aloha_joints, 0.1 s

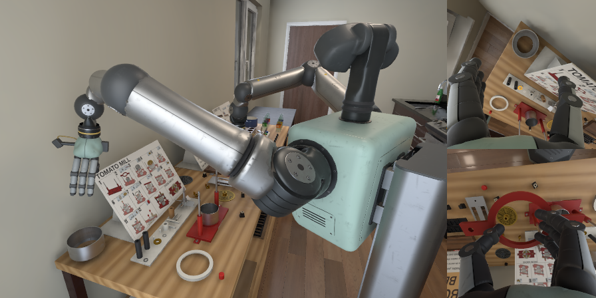R joints 121 19 -116 98 -71 26 47, 536 -87 236, 1 0 -100, -50 87 0, 60, tips 0 -39 145, 23 30 146, 0 39 147, -23 30 146. L joints 128 35 -141 64 -78 29 -101, 641 467 301, 8 15 -98, 87 -50 0, 126, tips 0 75 145, 23 -74 147, 0 -73 147, -23 -74 147. Torso joints 811. Base. Camera -167 599 676, 71 -61 -36, -65 -76 1
[2.238, 0.613, -2.462, 1.114, -1.368, 0.502, -1.755, 1.00, 0.000, 0.075, 0.145, 0.023, -0.074, 0.147, 0.000, -0.073, 0.147, -0.023, -0.074, 0.147, 2.108, 0.336, -2.017, 1.713, -1.243, 0.454, 0.819, 0.48, 0.000, -0.039, 0.145, 0.023, 0.030, 0.146, 0.000, 0.039, 0.147, -0.023, 0.030, 0.146, 0.811, 0.000, 0.000, 0.000]

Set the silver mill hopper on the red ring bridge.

[2.130, 0.524, -2.534, 0.866, -1.313, 0.559, -1.863, 1.00, 0.000, 0.075, 0.145, 0.023, -0.073, 0.147, 0.000, -0.073, 0.147, -0.023, -0.074, 0.147, 2.132, 0.237, -2.016, 1.664, -1.209, 0.504, 0.871, 0.88, 0.000, -0.075, 0.140, 0.023, 0.049, 0.147, 0.000, 0.054, 0.146, -0.023, 0.049, 0.147, 0.810, 0.000, 0.000, 0.000]
